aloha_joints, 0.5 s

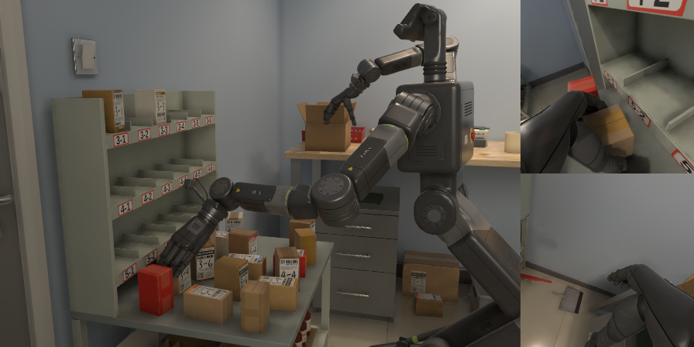R joints -7 126 20 127 91 -50 58, 416 -282 1070, 0 0 -100, 100 0 0, 96, tips 15 -12 123, 21 106 124, 4 106 125, -13 107 122, -28 104 102. L joints 26 54 -21 78 14 -72 114, 515 599 776, 45 4 -89, 9 -100 0, 77, tips 15 -1 125, 21 -93 126, 4 -92 126, -13 -93 122, -28 -93 108. Torso joints 265. Base. Camera -276 1476 1237, 51 -84 -19, -86 -51 -1
[0.445, 0.937, -0.366, 1.367, 0.242, -1.262, 1.997, 0.80, 0.015, -0.001, 0.125, 0.021, -0.093, 0.126, 0.004, -0.092, 0.126, -0.013, -0.093, 0.122, -0.028, -0.093, 0.108, -0.118, 2.197, 0.352, 2.220, 1.588, -0.875, 1.010, 1.00, 0.015, -0.012, 0.123, 0.021, 0.106, 0.124, 0.004, 0.106, 0.125, -0.013, 0.107, 0.122, -0.028, 0.104, 0.102, 0.265, 0.000, 0.000, 0.000]

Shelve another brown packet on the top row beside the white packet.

[0.447, 0.935, -0.367, 1.365, 0.239, -1.261, 1.998, 0.70, 0.015, -0.006, 0.125, 0.021, -0.089, 0.126, 0.004, -0.085, 0.126, -0.013, -0.086, 0.122, -0.028, -0.086, 0.109, -0.118, 2.197, 0.352, 2.220, 1.588, -0.875, 1.010, 1.00, 0.015, -0.012, 0.123, 0.021, 0.106, 0.124, 0.004, 0.106, 0.125, -0.013, 0.107, 0.122, -0.028, 0.104, 0.102, 0.265, 0.000, 0.000, 0.000]
